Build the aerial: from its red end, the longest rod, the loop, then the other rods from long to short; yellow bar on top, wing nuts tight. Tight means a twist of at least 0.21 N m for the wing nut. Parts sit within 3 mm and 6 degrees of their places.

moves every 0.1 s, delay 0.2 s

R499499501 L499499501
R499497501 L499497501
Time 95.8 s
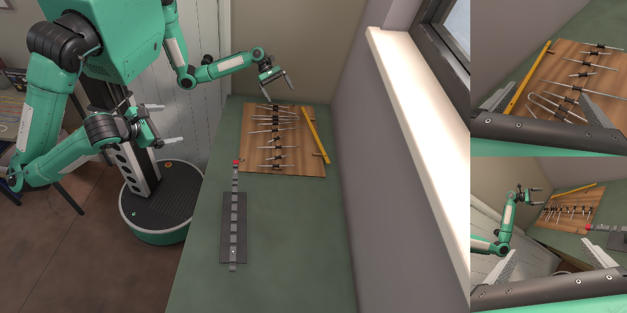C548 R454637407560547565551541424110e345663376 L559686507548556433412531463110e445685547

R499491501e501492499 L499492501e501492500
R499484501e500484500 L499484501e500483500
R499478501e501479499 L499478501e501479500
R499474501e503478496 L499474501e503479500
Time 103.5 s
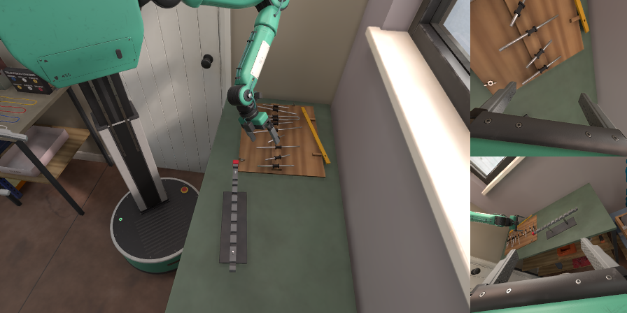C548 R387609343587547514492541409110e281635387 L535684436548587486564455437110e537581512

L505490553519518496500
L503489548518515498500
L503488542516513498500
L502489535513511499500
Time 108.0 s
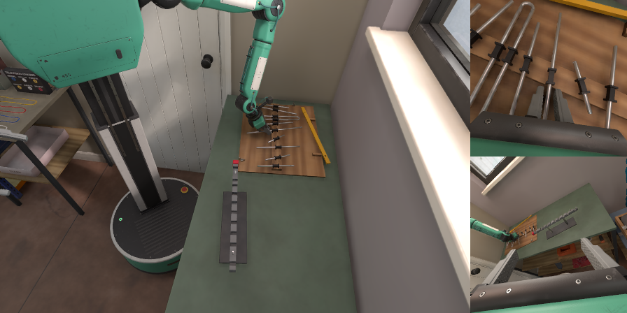C548 R387609343587547514492541409110e281636386 L547719483556583508515500401018e534590513

hold
hold
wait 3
L499493500
L498485499
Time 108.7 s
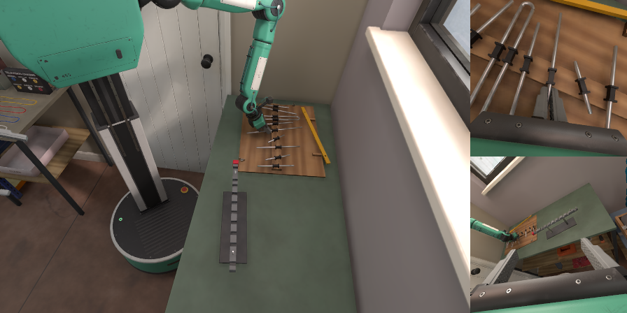C548 R387609343587547514492541409110e281636386 L547719483556583508515500401006e534589513

L496474496
L492466491
L485465478500501500500
L477471466500502500500
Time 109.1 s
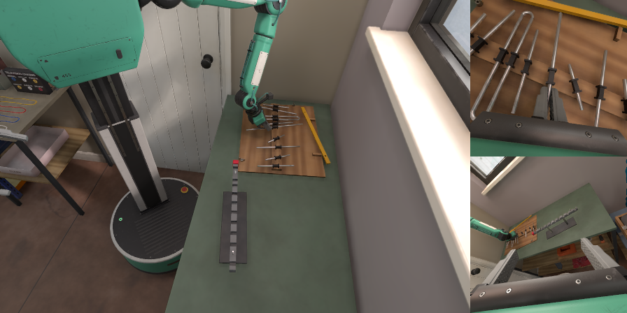C548 R387609343587547514492541409110e281636386 L546711481556583509515500401006e535585514

L473477459500503500500
L471481456500504500500
L471483456500504499500
L471483456500504499500
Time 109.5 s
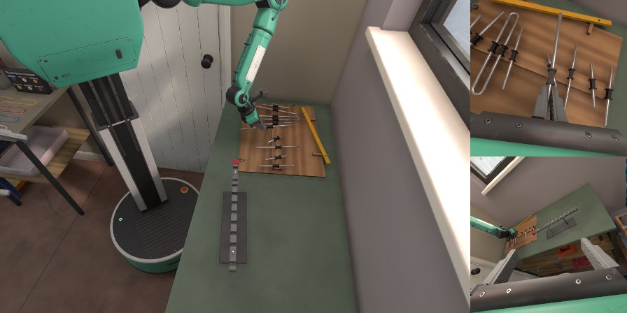C548 R387609343587547514492541409110e281636386 L536699466555583507512500401006e537581513

L471483456499504500500
L471484456499504500500e498528481
L471485456500504500500
L471487455500504500500
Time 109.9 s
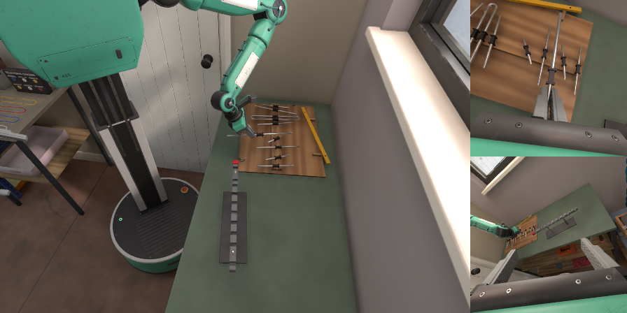C548 R387609343587547514492541409110e281635386 L523692447556583503506500400006e535592508

L470490455500503500500
L470492455500503500500
L471494456500503500500
L473498460499503499500
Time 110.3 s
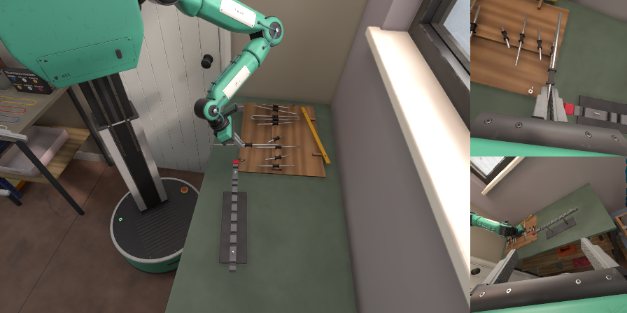C548 R387609343587547514492541409110e281635387 L509687427556583500500500400006e533607497

L479508470
L487516482500501500500
L494517493
L498514499
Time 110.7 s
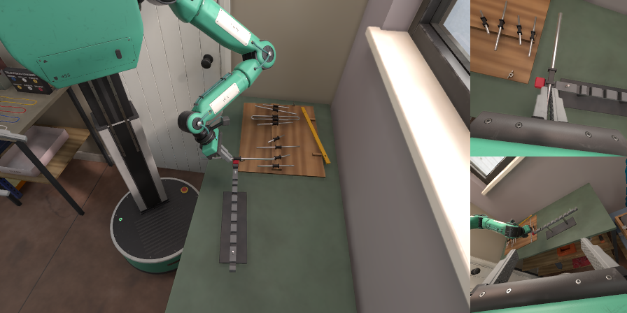C548 R387609343587547514492541409110e281635387 L499689411556583498497500400006e526622483

L500507501
L500502501
hold
hold
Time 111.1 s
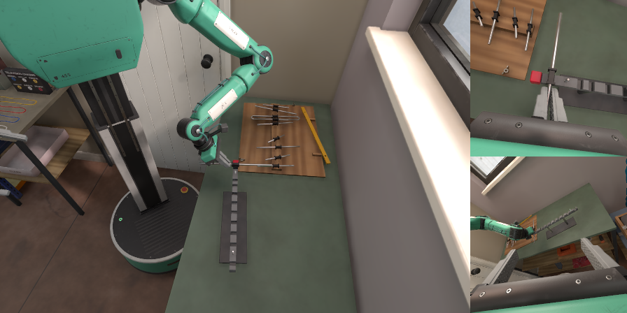C548 R387609343587547514492541409110e281635387 L498694410556583498497500400006e524625481

L500501500
L500503500
L500505500
L499507500
L499508500
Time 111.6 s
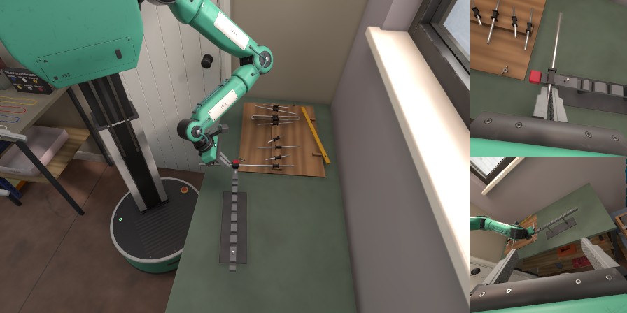C548 R387609343587547514492541409110e281635387 L498695410556583498497500400006e524626481

L499507501
L500506501
L500505501
L500502501
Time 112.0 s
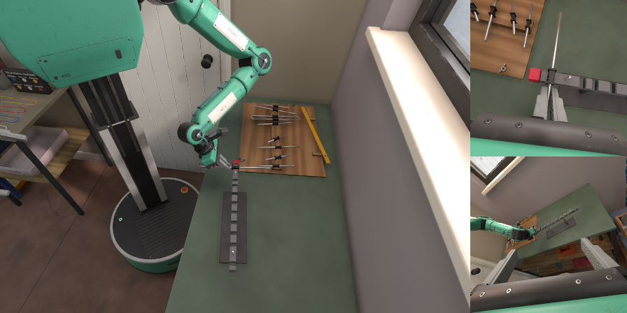C548 R387609343587547514492541409110e281635387 L498698409556583498497500400006e523627480

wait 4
L501500501
hold
hold
L500500501500499500511
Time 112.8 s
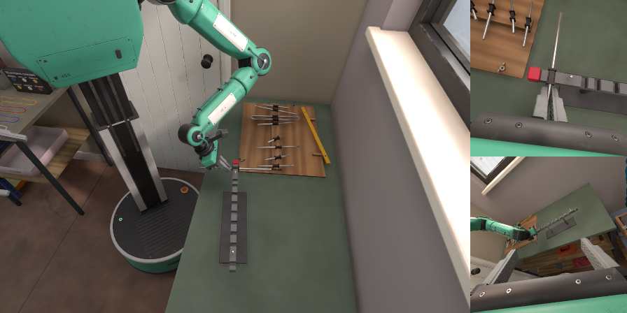C548 R387609343587547514492541409110e281635387 L498700409556583498497500400006e523627480

hold
hold
L500499501
hold
hold
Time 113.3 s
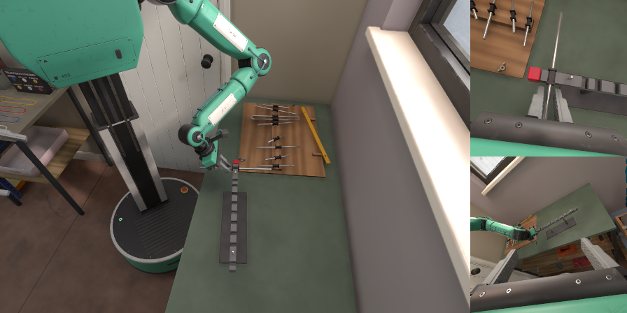C548 R387609343587547514492541409110e281635387 L498700409556583499498500400017e522627480

hold
L499494501
L498488501
L496478504
L497470509
L505475523
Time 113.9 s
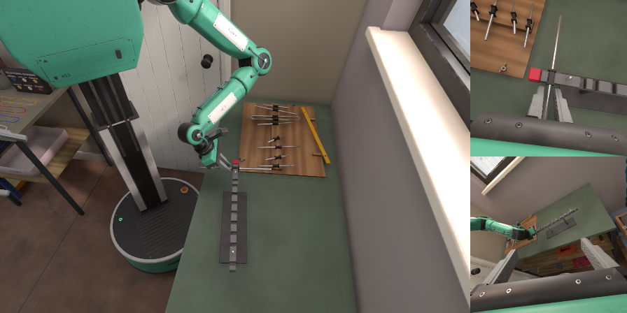C548 R387609343587547514492541409110e281635387 L498697409556583499498500400017e523627480

L515486537500500500526
L520495545
L522502548
L522506547500500499500
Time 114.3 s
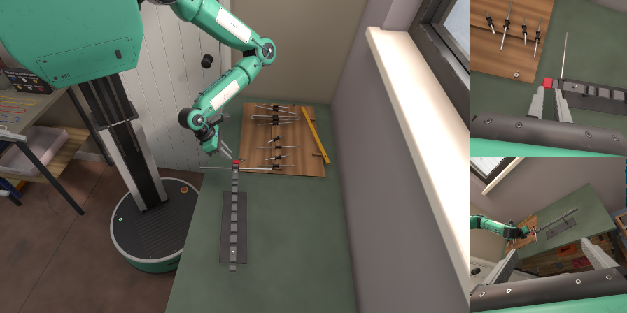C548 R387609342587547514493541409110e281635387 L500687418556583499498500400021e528619488

L522507545
L522508544
L522509545
L522510546
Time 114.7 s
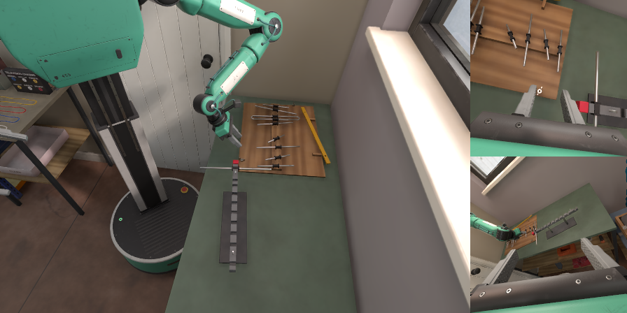C548 R387609343587547514492541409110e281635387 L511689439557582498497500400043e533602503

L521511546
L521511546
L522510546
L522510545500501499500
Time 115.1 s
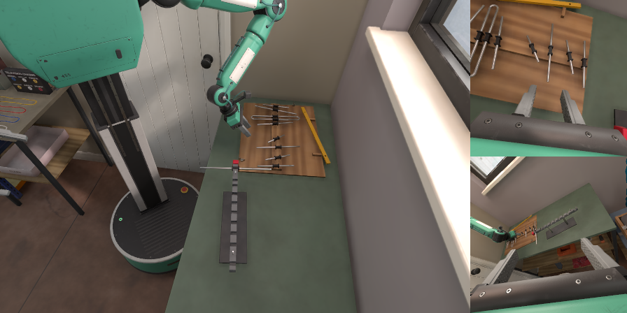C548 R387609343587547514492541409110e281635387 L521694458557582498497500400043e535587512

L521510545
L520511545
L521512545
L520514544
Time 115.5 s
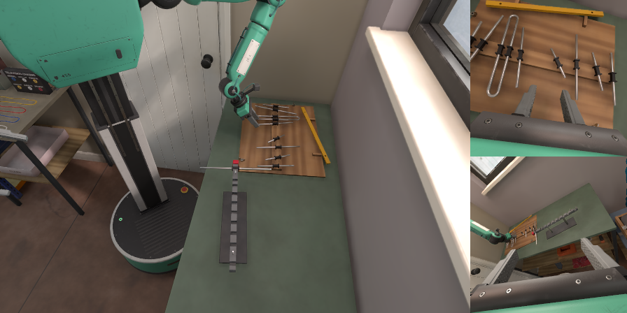C548 R387609343587547514492541409110e281635387 L532699478558582497496499400043e536577515

L520516543
L517517537
L513516530
L508512521
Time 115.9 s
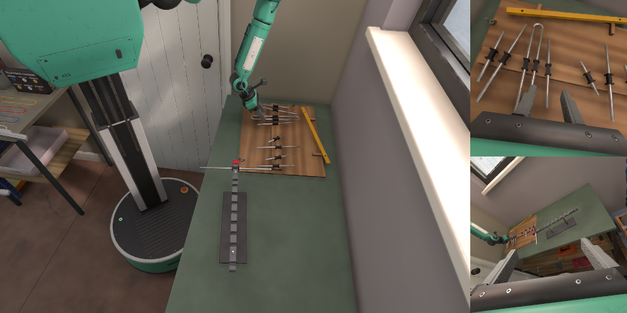C548 R387609343587547514492541409110e281635386 L542706497558582497496499400043e536573517

L504508512
L500503505
L499500502
hold
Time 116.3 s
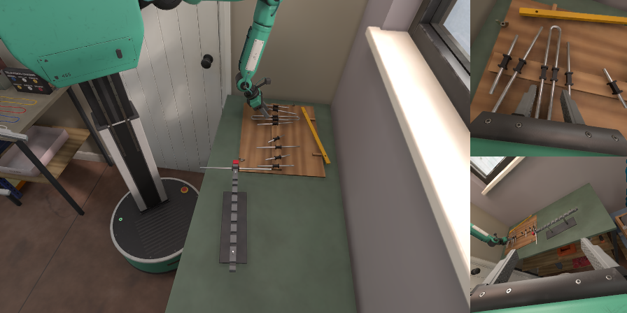C548 R387609343587547514492541409110e281635386 L546712507558582497496499400043e535576518

hold
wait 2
L498499499
hold
hold
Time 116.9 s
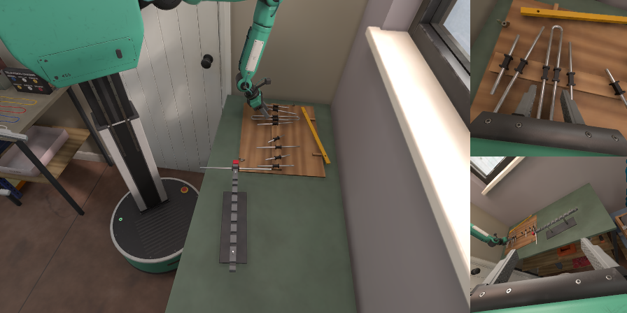C548 R387609343587547514492541409110e281635387 L546712507558582497496500400043e535577518

hold
L502502500
L505507500500499500500
L506511500
L506513500
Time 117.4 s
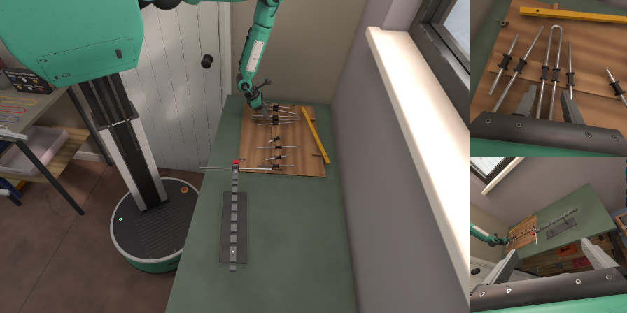C548 R387609343587547514492541409110e281635387 L547713507558582498496500400043e535577518

L505512500
L503509500e500509496
L501504500
hold
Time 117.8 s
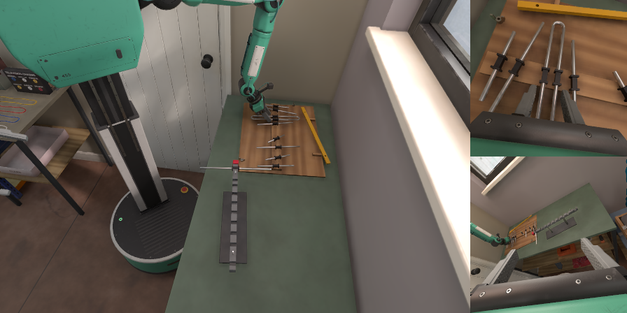C548 R387609343587547514492541409110e281635387 L549718507557582498497500400043e534582517

L499499501
L499499501500500500460
L499499501500500500460
L499499500500500499466
L499499500
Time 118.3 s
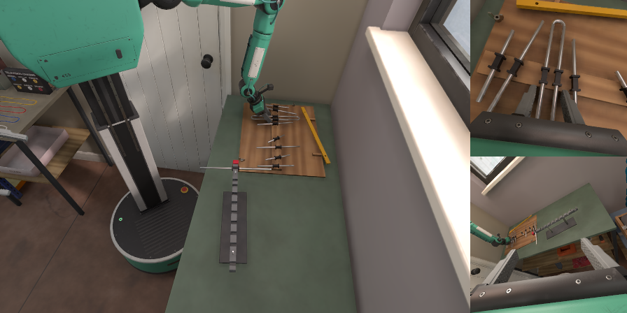C548 R387609343587547514492541409110e281635386 L550719507557582498497500400035e534583516

hold
hold
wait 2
L499493500
L499485499
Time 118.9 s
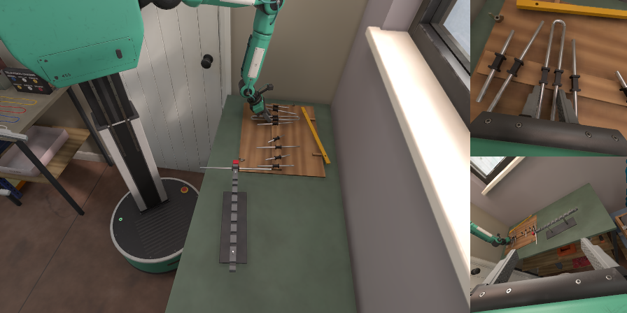C548 R387609343587547514492541409110e281635386 L550719507558581498497500400030e534583516

L497473495
L493465488
L487467474
L482474460500500500500
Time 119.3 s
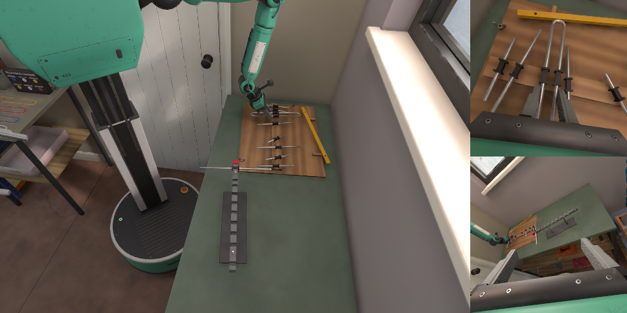C548 R387609343587547514492541409110e281635387 L550713506558581498497500400030e535577517

L479481453
L478485451
L478487450
L478487450
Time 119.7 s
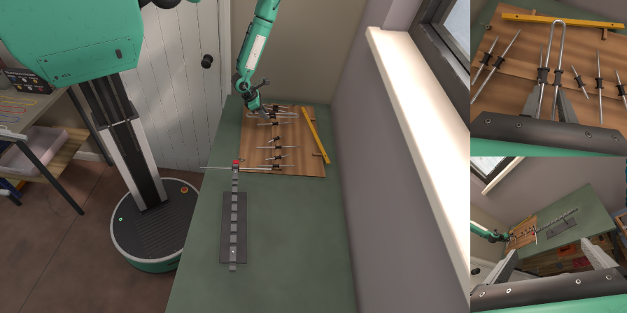C548 R387609343587547514492541409110e281635387 L541701488558582499497500400030e537571516

L477487451
L477487451
L478487451
L478487451
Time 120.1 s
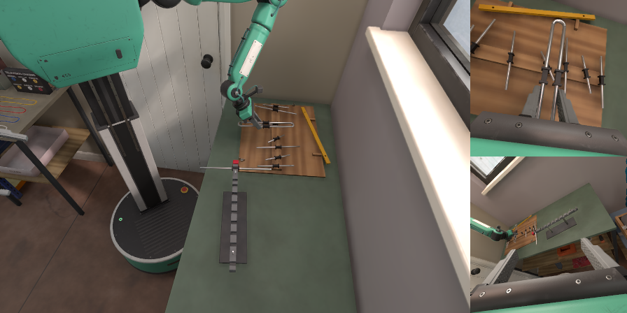C548 R387609343587547514492541409110e281635386 L531695466558582499497500400030e537578514

L478487450
L478488451
L478489451e496538472
L477491450e495539467
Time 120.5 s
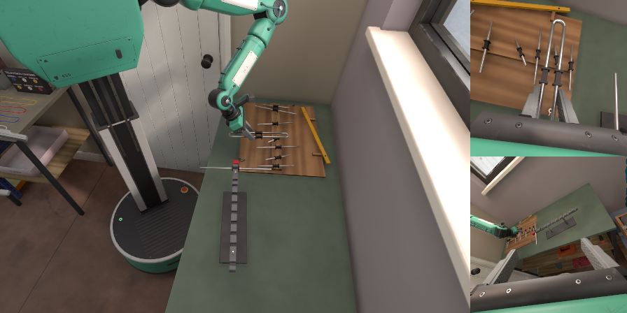C548 R387609343587547514492541409110e281635387 L523690446558582499497500400030e536591508

L477493450
L477495450
L478497450
L478498450
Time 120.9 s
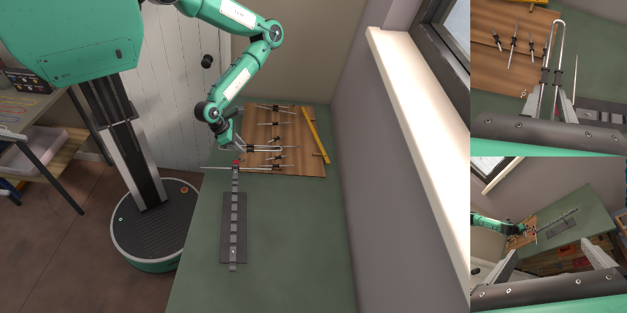C548 R387609343587547514492541409110e281635387 L511686421558582499498500400030e533609494

L478499452
L479501455
L484508467
L490516480
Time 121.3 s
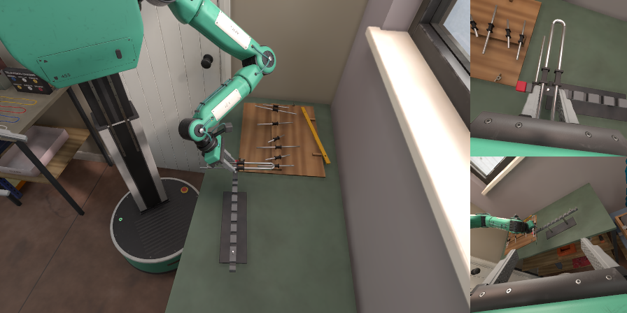C548 R387609343587547514492541409110e281635387 L501686400558582499498500400030e526624476

L496517491
L499514498
L500507501
L500502502
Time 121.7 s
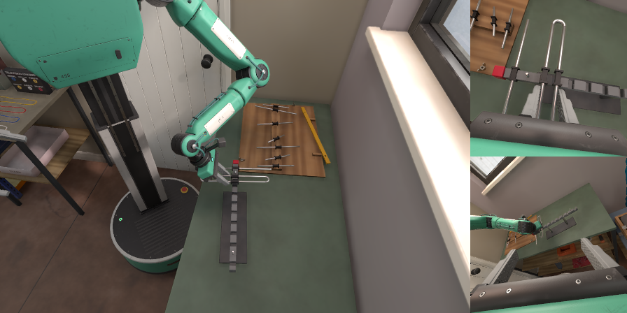C548 R387609343587547514492541409110e281635387 L497692391558582499498500400030e520631466

hold
hold
L500499501
hold
L501499502
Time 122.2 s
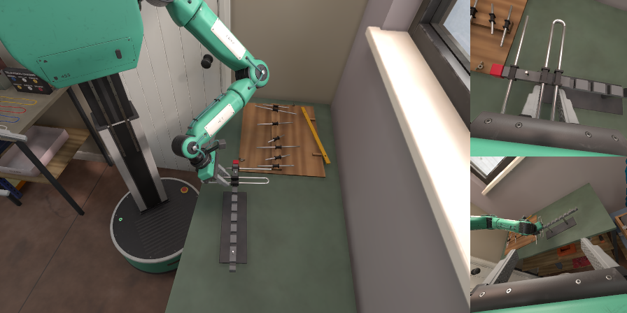C548 R387609343587547514492541409110e281635387 L497694391558582499497500400030e520631466

hold
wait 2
L499501501
L499504501
L500506502
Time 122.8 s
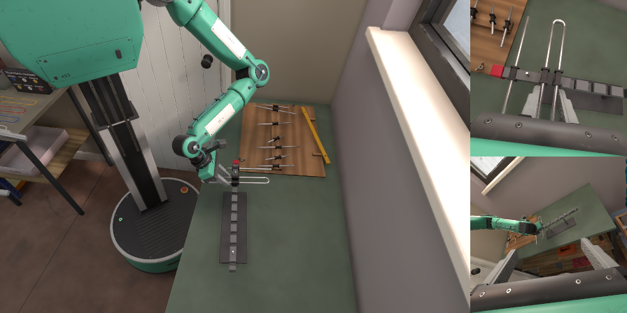C548 R387609343587547514492541409110e281635387 L498694392558582499498500400030e520631466

L500506502
L499507501
L499507501
L500506501
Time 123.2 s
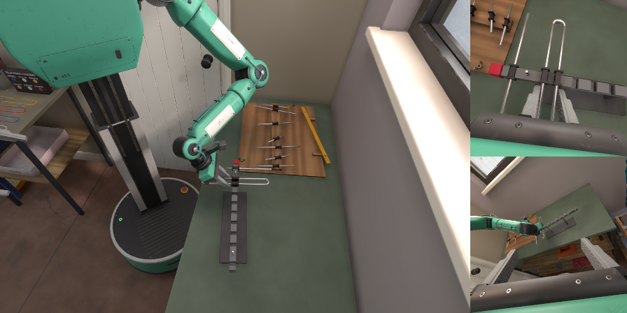C548 R387609343587547514492541409110e281635387 L498696392558582499498500400030e519632466

L500505501
hold
hold
hold
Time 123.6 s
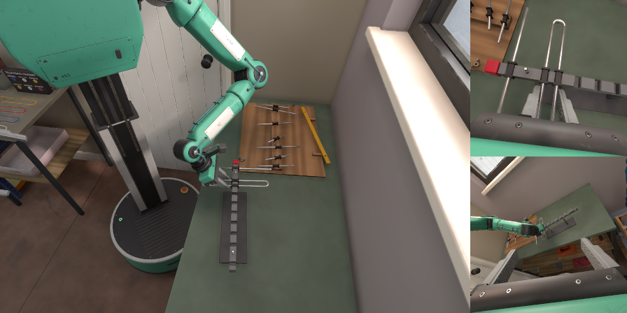C548 R387609343587547514492541409110e281635387 L498699392558582499498500400030e518633466

L500499501499500500511
hold
hold
hold
hold
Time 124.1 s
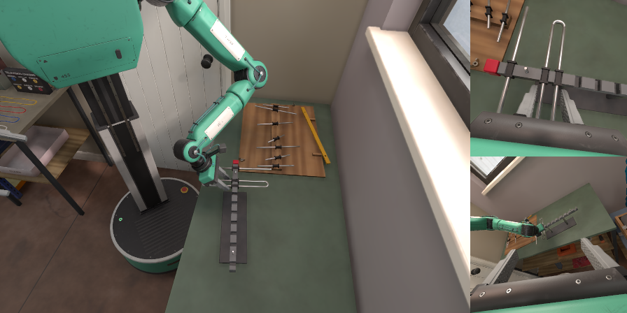C548 R387609343587547514492541409110e281635387 L498699392558582498498499400041e518633467

hold
hold
hold
hold
L498494501
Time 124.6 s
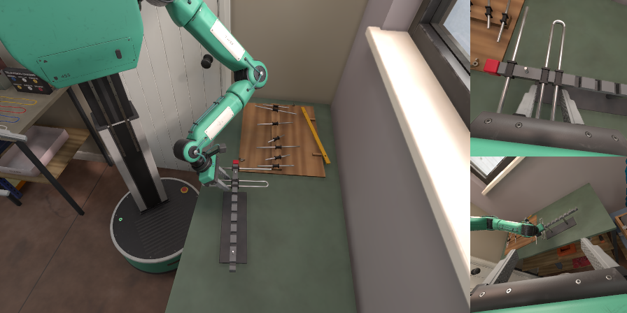C548 R387609343587547514492541409110e281635387 L498699392558582498498499400041e518632467

L497486502
L497475507
L499468514500501500500
L506476529
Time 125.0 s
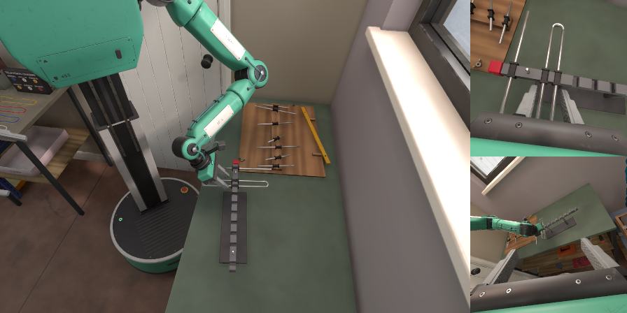C548 R387609343587547514492541409110e281635387 L497695392558582498497499400041e519632467

L514488545500502500500
L518495552500503500500
L519499553501503500474
L519502552500503500500
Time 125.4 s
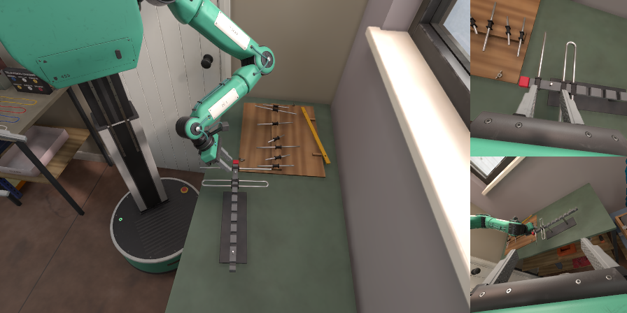C548 R387609343587547514493541409110e281635387 L501686407557582496495499400041e525625477

L519503551500504500500
L519504551500504499500
L519505551500503499500
L518507551500504500500
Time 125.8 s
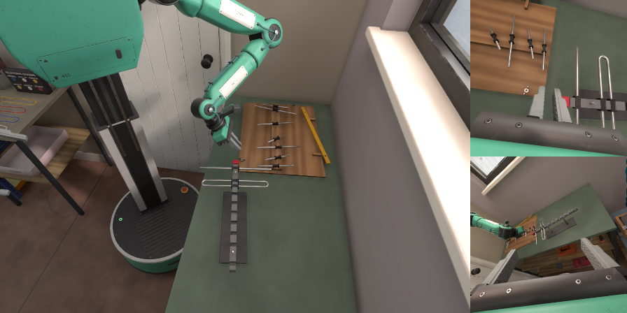C548 R387609343587547514492541409110e281635387 L510687429557582493489499401015e532608497

L519508550500504500500
L519509551500504500500
L518509551501504500500
L518509551501504500500
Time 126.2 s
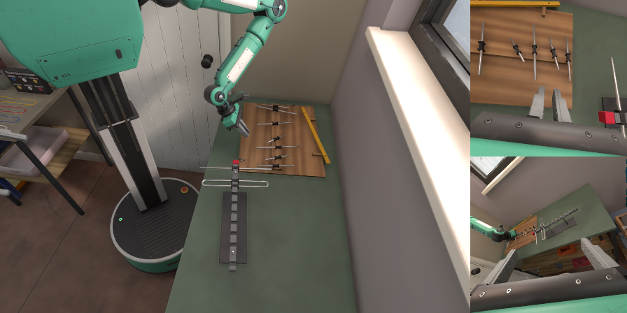C548 R387609343587547514492541409110e281635387 L519691451557581489483499401015e536590509

L518509550500504499500
L518509550500504499500
L518509550500503500500
L518510551500503500500
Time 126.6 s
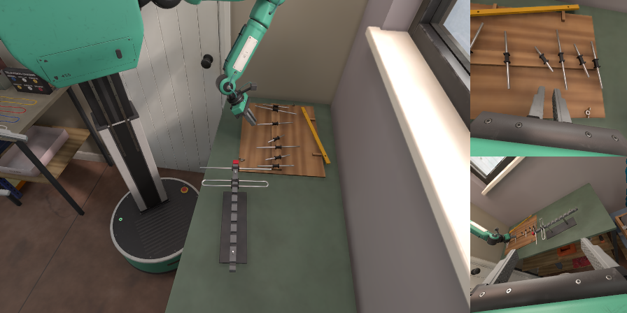C548 R387609343587547514492541409110e281635387 L528695473557581486477500403015e537576515

L518510550500504500500
L518509551500503500500
L518510551500503499500
L518513550
